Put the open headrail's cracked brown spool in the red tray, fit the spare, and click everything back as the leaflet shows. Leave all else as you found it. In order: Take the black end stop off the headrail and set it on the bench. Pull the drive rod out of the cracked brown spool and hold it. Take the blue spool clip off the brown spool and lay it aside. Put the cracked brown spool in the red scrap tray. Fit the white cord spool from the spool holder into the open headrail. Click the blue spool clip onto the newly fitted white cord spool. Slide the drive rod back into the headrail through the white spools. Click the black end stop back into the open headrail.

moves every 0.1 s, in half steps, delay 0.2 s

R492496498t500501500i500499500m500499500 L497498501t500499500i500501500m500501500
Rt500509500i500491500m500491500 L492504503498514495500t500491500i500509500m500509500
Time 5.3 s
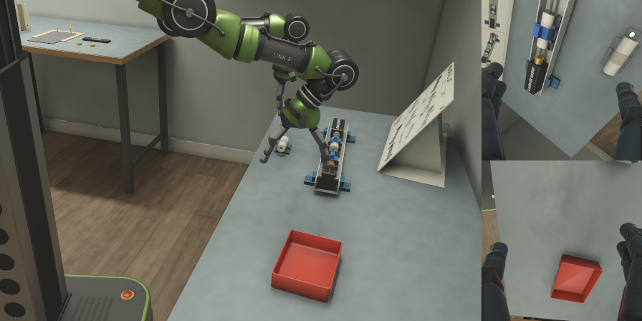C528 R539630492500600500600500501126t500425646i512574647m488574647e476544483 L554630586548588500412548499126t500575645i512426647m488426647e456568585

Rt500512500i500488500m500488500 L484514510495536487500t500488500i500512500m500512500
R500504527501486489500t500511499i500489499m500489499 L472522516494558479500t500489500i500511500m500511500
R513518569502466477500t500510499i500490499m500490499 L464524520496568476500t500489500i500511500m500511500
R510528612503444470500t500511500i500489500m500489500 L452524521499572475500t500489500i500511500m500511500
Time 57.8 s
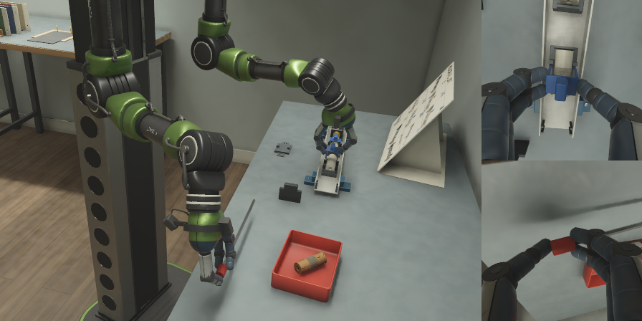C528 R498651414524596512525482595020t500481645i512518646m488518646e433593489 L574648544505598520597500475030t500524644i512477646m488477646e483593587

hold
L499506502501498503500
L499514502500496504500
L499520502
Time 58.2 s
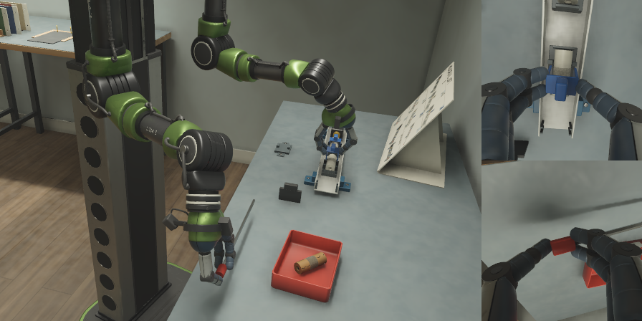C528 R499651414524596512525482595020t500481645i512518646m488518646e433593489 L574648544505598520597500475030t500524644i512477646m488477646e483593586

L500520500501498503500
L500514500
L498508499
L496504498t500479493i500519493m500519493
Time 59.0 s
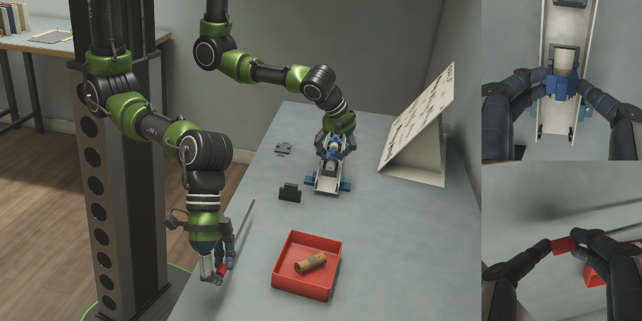C528 R499651414524596512525482595020t500481645i512518646m488518646e433593489 L574652543502598520597503477030t500524645i512477646m488477646e485593586

L501508512477500507500
L502508510475500506500
L502506510478500505500
hold
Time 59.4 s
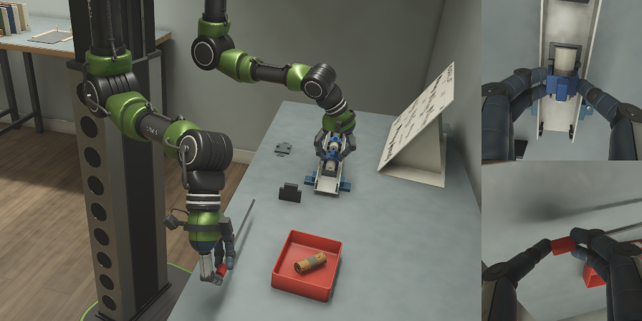C528 R499651414524596512525482595020t500481645i512518646m488518646e433593489 L574654544499600510597503476030t500524645i512477646m488477646e483593586

hold
hold
hold
L499500502497500501500
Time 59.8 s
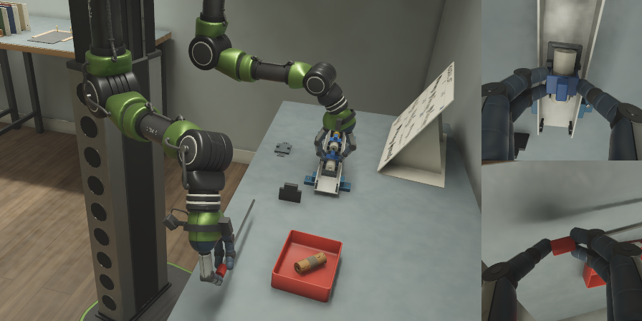C528 R499651414524596512525482595020t500481645i512518646m488518646e433593489 L574654544498600502597503476030t500524645i512477646m488477646e481593586

L498502504
L498510504
L498516504
L499518502
L499520502
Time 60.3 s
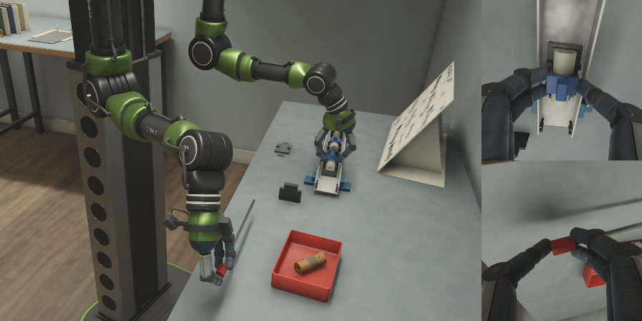C528 R499651414524596512525482595020t500481645i512518646m488518646e433593489 L574655545497600501597503476030t500524645i512477646m488477646e481593586

L499520502
L499516502
L499504502t500478492i500518495m500518495
L498492504
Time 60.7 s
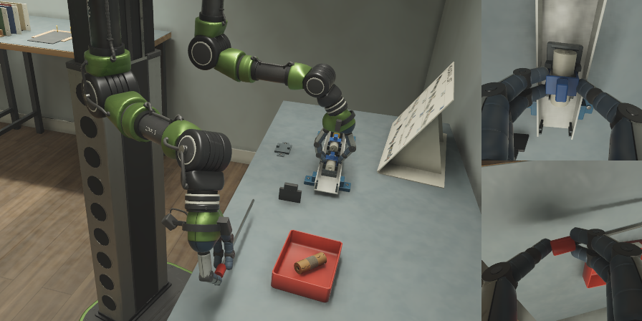C528 R498651414524596512525482595020t500481645i512518646m488518646e433593489 L574656545498600501597502476030t500524644i512477646m488477646e482592586

L499490502
hold
hold
hold
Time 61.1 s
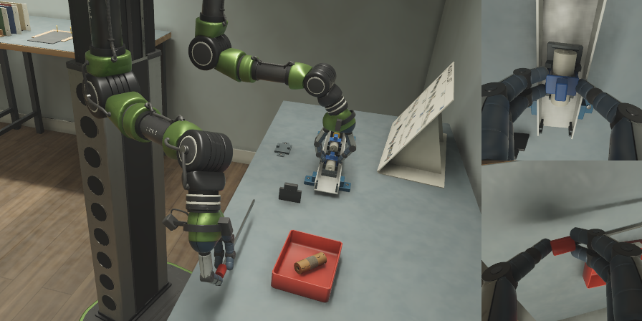C528 R499651414524596512525482595020t500481645i512518646m488518646e433593489 L574655545497600501597503476030t500524644i512476646m488476646e481593586

hold
hold
L499496502
L499498502t500483494i500514495m500514495
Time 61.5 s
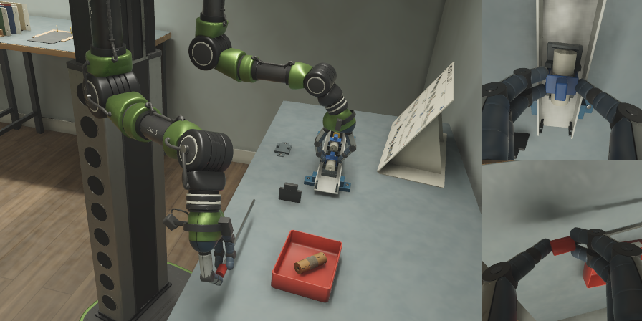C528 R499651414524596512525482595020t500481645i512518646m488518646e433593489 L574655545497600501597503476030t500524645i512476647m488476647e481593586

Lt500494499i500505499m500505499
Lt500501500i500499500m500499500
Lt500502500i500498500m500498500
L499500502t500503500i500497500m500497500
Lt500503500i500497500m500497500
hold
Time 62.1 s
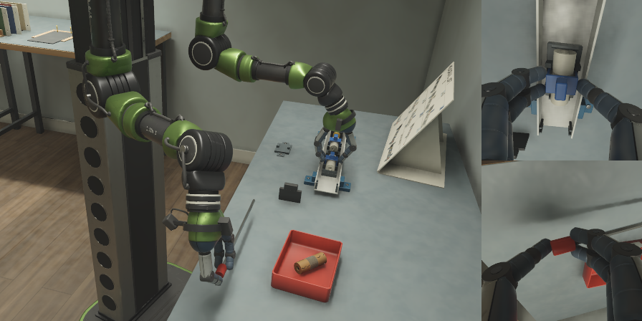C528 R498651414524596512525482595020t500481645i512518646m488518646e433593489 L574655545497600501597503476036t500526645i512474647m488474647e481593586

hold
R503498504 L497496501t500503500i500497499m500497499
R523498513 L497476501i500498500m500498500
R547498523 L497454501
R573498533 L497440501499502497500
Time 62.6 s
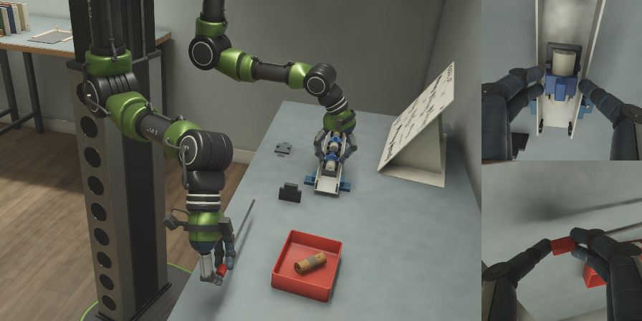C528 R499651414524596512525482595020t500481645i512518646m488518646e433593489 L574655545497600501597503476042t500530645i512471647m488471647e481593586

R588498538 L497438501498502495500
R596498545 L497456501498502495500
R599498544
R600498546
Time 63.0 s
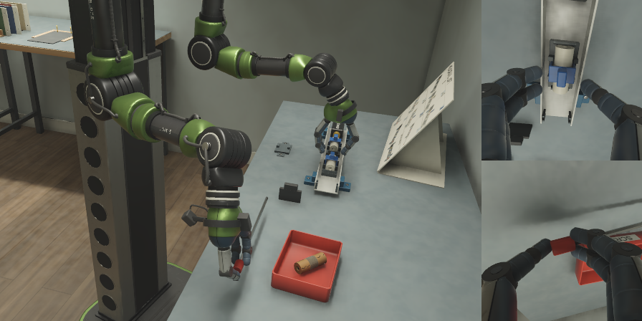C528 R509651418523597512525482595020t500481645i512518646m488518646e436593486 L574647545499600500597501475044t500531645i512470647m488470647e480592587

R600498546 L499498502
R599498548
R597498552
R591498560
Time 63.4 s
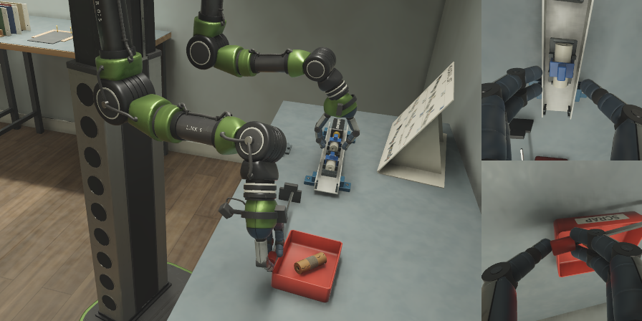C528 R525651425523597512525483595020t500481645i512518646m488518646e443593481 L574644545500600500597500475044t500531645i512470647m488470647e480592587

R585498568
R570498581
R556498590
R541504589
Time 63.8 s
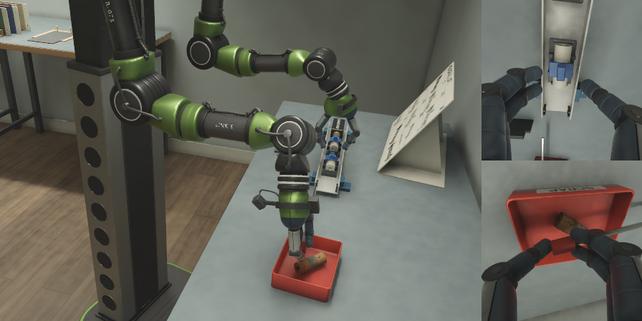C528 R542651436523597511525483595020t500481645i512518646m488518646e454591479 L574644545500600500597500475044t500531645i512470647m488470647e480592587

R530510584
R522518573503500499500 L497498501
R517520562
R509514540
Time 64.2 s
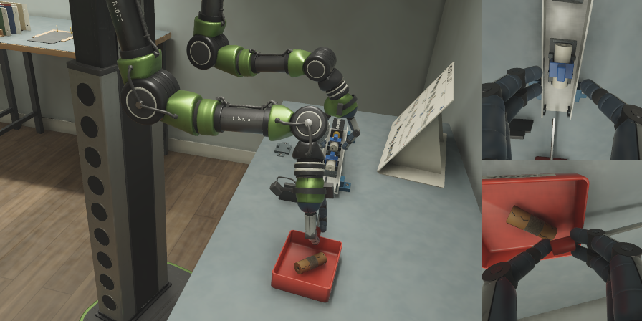C528 R549652451523597511525483595020t500481645i512518646m488518646e457590481 L574644545500600500597500475044t500531645i512470647m488470647e480592587

R503506521
hold
hold
hold
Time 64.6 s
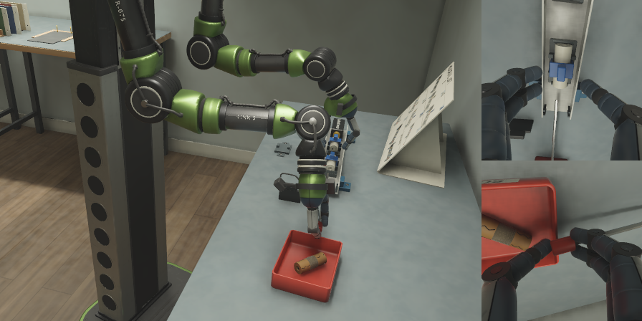C528 R551654457524596512525482595020t500481645i512518646m488518646e458590482 L574644545500600500597500475044t500531645i512470647m488470647e480592587

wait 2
R505500509
R509500518
R514500531
R513500537
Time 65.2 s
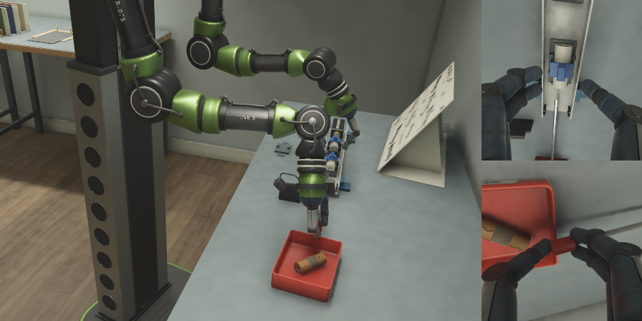C528 R552654458524596512525482595020t500481645i512518646m488518646e458590482 L574644545500600500597500475044t500531645i512470647m488470647e480592587

R509502536
R507506532503500499500
R505514527508500497500
R502522523511500496500
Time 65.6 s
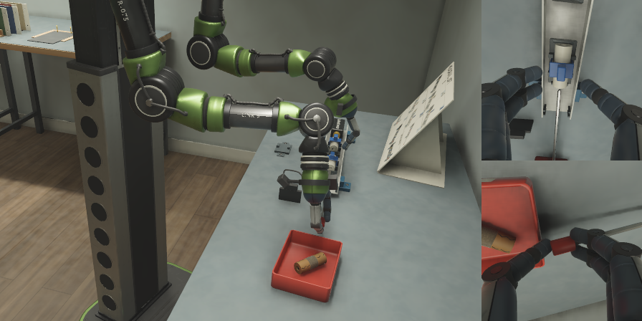C528 R554655463524596512525482595020t500481645i512518646m488518646e460590483 L574644545500600500597500475044t500531645i512470647m488470647e480592587

R500518518
hold
hold
hold
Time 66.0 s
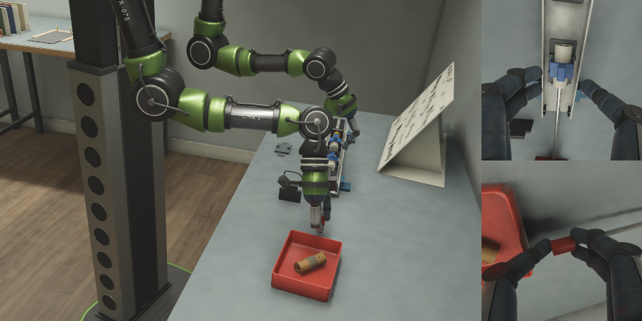C528 R555658467525595516525477594020t500481645i512518646m488518646e460590483 L574644545500600500597500475044t500531645i512470647m488470647e480592587

hold
R504504524503500499500 L501494530500490500500
R509508551 L504490560500480500500
R515506574 L506484597500470500500
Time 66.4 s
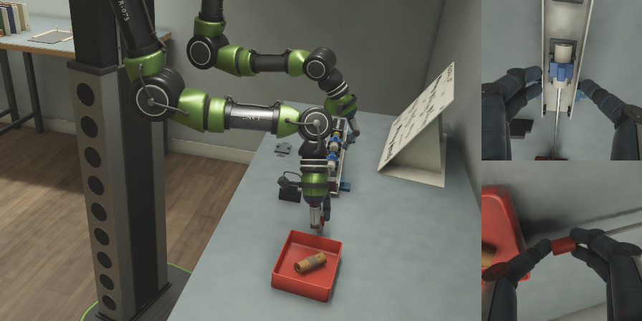C528 R555658468525595517525477594020t500481645i512518646m488518646e460590483 L575644546500600500597500476044t500531645i512470647m488470647e479592587

R521502586503500499500 L508480617500462500500
R522498591 L508478631500458500500
R523498594 L508476631501458498500
R522498591 L507480614503464499500
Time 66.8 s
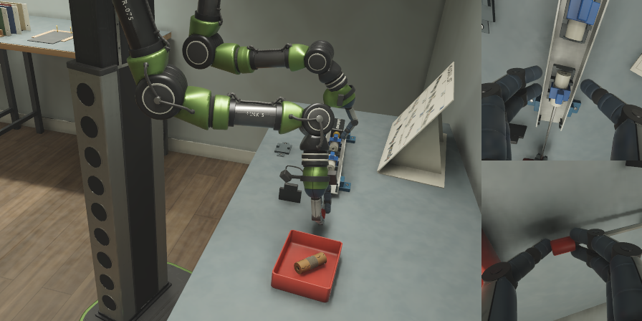C528 R558659481526595518525476594020t500481645i512518646m488518646e463589486 L576641563500600499600500495044t500531645i512470647m488470647e475592586

R522498591 L505484589503470499500
R522498591 L503490557
R522498591
R522498591
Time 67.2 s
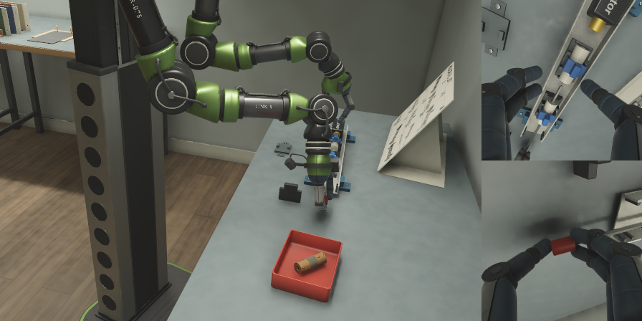C528 R562659496525595518525476594020t500481645i512518646m488518646e468587491 L577639579500600499599500513044t500531645i512470647m488470647e474592584

R522498591
R522498588
R521498581
R515498565
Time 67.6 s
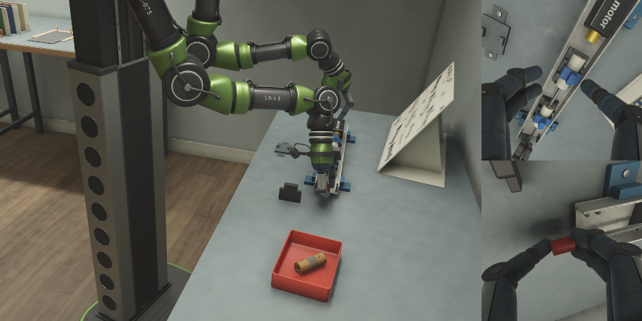C528 R565660510526595518525476594020t500481645i512518646m488518646e472585495 L577638580500600500599500514044t500531645i512470647m488470647e474592583

R511498550
R508498537
R507496532
R503496521
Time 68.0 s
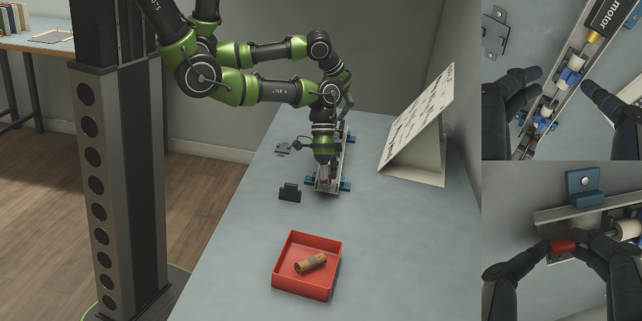C528 R568660521525595518525476594020t500481645i512518646m488518646e479581501 L577639580500600500599500514044t500531645i512470647m488470647e474592583

hold
R500498504t500512497i500489496m500489496
Rt500510497i500490496m500491496
R498498499
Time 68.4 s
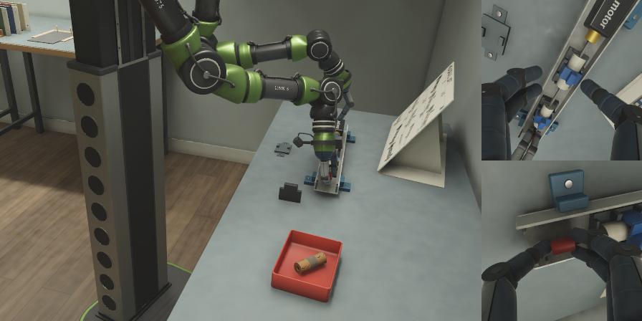C528 R569659524525595518525476594020t500480645i512518646m488517646e480580502 L577639580500600500599500514044t500531645i512470647m488470647e474592583

Rt500511496m500490496
Rt500510497i500491497m500491497
hold
R497498496 L496498498
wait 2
R499498497
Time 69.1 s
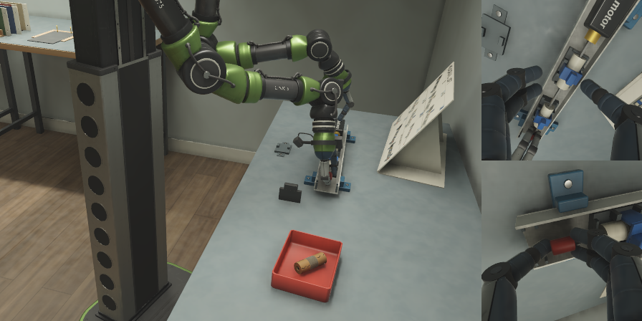C528 R569659524525595518525476594021t500480645i512518646m488518646e480580502 L577638580500600500599500514044t500531645i512470647m488470647e474592583

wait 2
Rt500508497i500492497m500492497
Rt500503499i500497499m500497499
Rt500499500i500501500m500501500
Rt500498500i500502500m500502500
Rt500497500i500503500m500503500
Rt500496500i500504500m500504500
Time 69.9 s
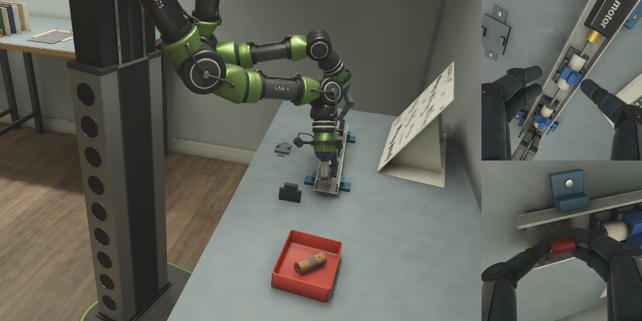C528 R569659524525595518525476594023t500479645i512519646m488519646e480580502 L577638580500600500599500514044t500531645i512470647m488470647e474592583

Rt500495500i500506500m500505500
Ri500506500
Rt500498500i500506500
Ri500505500
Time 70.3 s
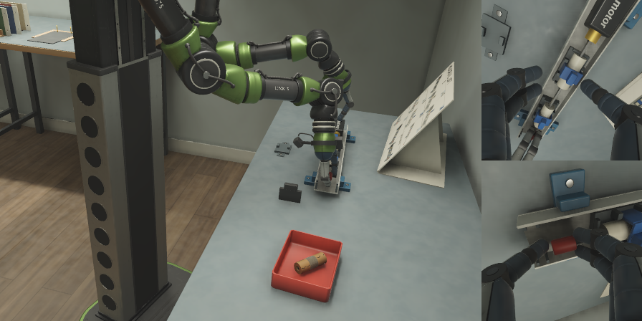C528 R569659523525595518525475594030t500475645i512522646m488523646e480580502 L577638580500600500599500514044t500531645i512470647m488470647e474592583

Ri500504501
hold
hold
R498476499i500502501
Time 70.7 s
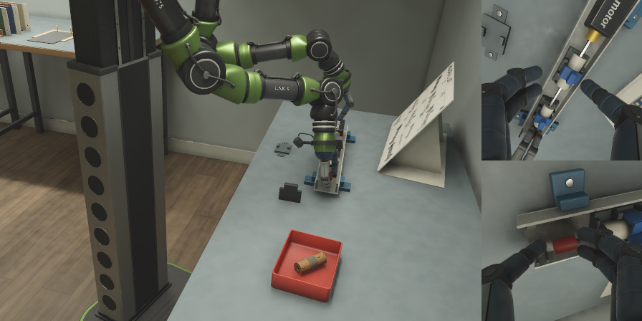C528 R569659523526595518525475594035t500473645i512526646m488525646e480580502 L577638580500600500599500514044t500531645i512470647m488470647e474592583

R495454497
R484440492i500500501
R467444482497502501500i500499500
R437458465489500504500i500498499 L496496498
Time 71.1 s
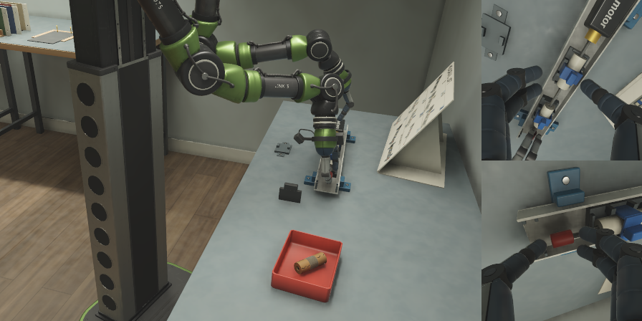C528 R569654523526595518525475594036t500473645i512528647m488525646e478581501 L577639580500600500599500514044t500531645i512470647m488470647e474592583

R413470451479500506500i500498499
R391484440474498507500
R385494435474500507500i500499500
R394500439479500507500
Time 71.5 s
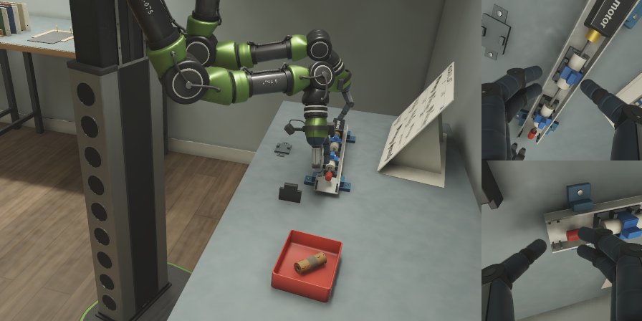C528 R557648516524597510525484595035t500473645i512526646m488525646e467587497 L577638580500600500599500514044t500531645i512470647m488470647e474592583

R414500452482500505500
R444500468
hold
hold
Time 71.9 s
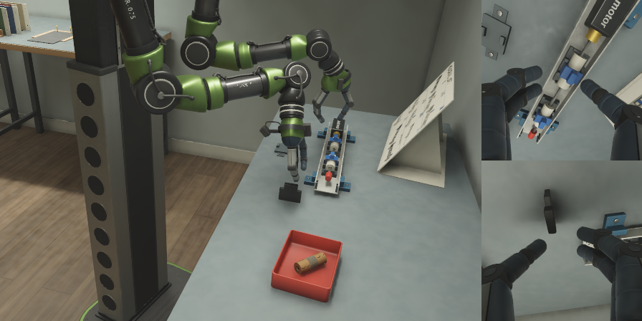C528 R542648507521598500525495597035t500473645i512526646m488525646e455591493 L577638580500600500599500514044t500531645i512470647m488470647e474592583

hold
hold
hold
hold
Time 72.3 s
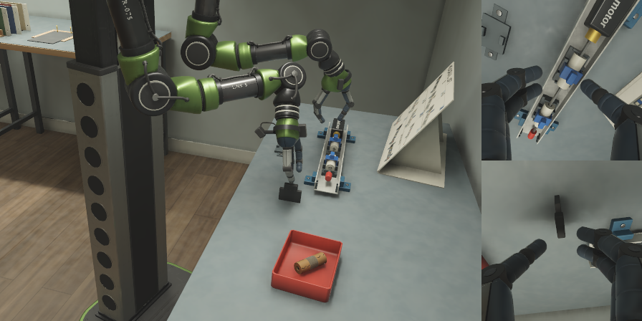C528 R541648507521598499525496597035t500473645i512526646m488525646e454591493 L577638580500600500599500514044t500531645i512470647m488470647e474592583

hold
R497498501
hold
R497500501
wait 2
R496518500t500504500i500495500m500496500
R496538500499498502500
R496552500t500504500i500495500m500496500
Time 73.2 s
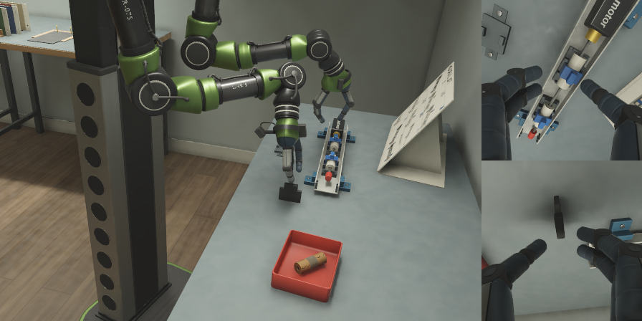C528 R541648507521598499525496597035t500473645i512526646m488525646e454591493 L577638580500600500599500514044t500531645i512470647m488470647e474592583

R497550501i500498500
R496534498t500508497i500494498m500494498
Rt500502500i500498500m500499500
R496504498t500505499i500496499m500496499
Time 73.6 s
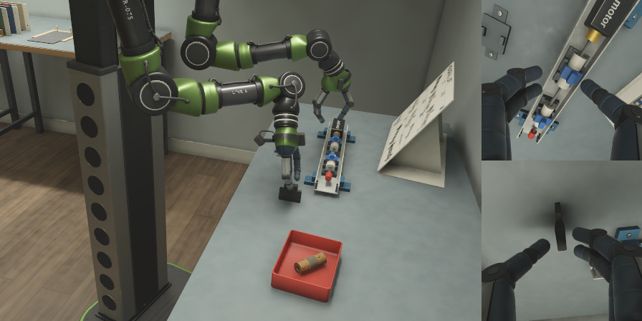C528 R541655507519598499525496597026t500478645i512520646m488521646e454591493 L577638580500600500599500514044t500531645i512470647m488470647e474592583

Rt500499501i500500501m500500501
Rt500507498i500494499m500494499
Rt500502501i500497501m500497501
Ri500497501m500497501
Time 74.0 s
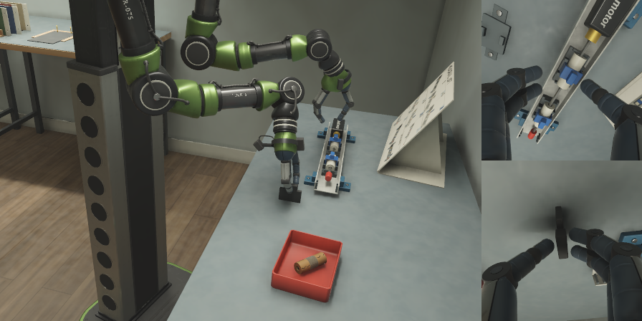C528 R540657507520598499525496597017t500483644i512516646m488517646e454591493 L577638580500600500599500514044t500531645i512470647m488470647e474592583

Rt500501502i500497501m500497501
Rt500503501i500495500m500496500
Rt500504500i500495500m500495500
Rt500500499i500499500m500498500
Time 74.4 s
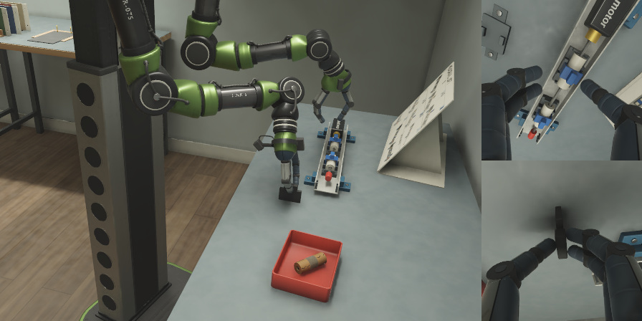C528 R540657507520598499525496597011t500485645i512513647m488514647e454591493 L577638580500600500599500514044t500531645i512470647m488470647e474592583

Rt500509496i500493497m500494497
Rt500518491i500486493m500488494
Rt500523488i500482491m500483492
hold
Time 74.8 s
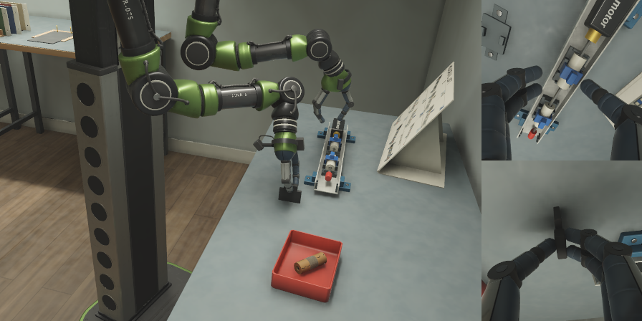C528 R540657507520598499525496597007t500487645i512511647m488511646e454591493 L577638580500600500599500514044t500531645i512470647m488470647e474592583

hold
R499480502t500520490
R501460503
R507444503
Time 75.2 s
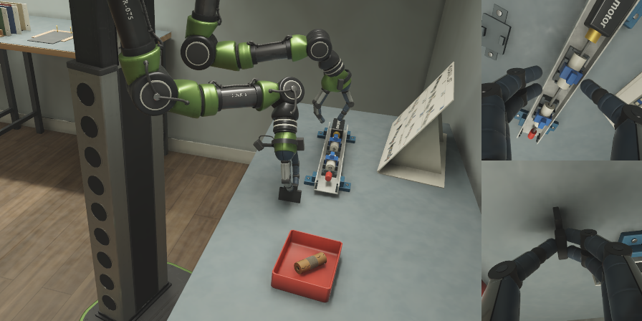C528 R540657507520598499525496597006t500488644i512511646m488511646e454591493 L577638580500600500599500514044t500531645i512470647m488470647e474592583

R514440507498500499500
R534444517494500499500
R553452528487500498500
R574466540480500499500
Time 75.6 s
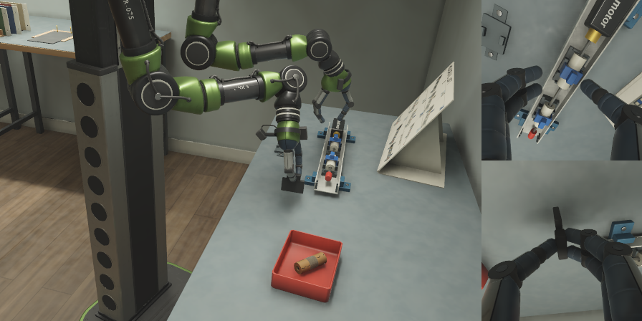C528 R543648508520598498525497597006t500488644i512511646m488511646e456590494 L577638580500600500599500514044t500531645i512470647m488470647e474592583

R590480548476498499500
R593492552474498498500
R586502546477498498500
R567512537
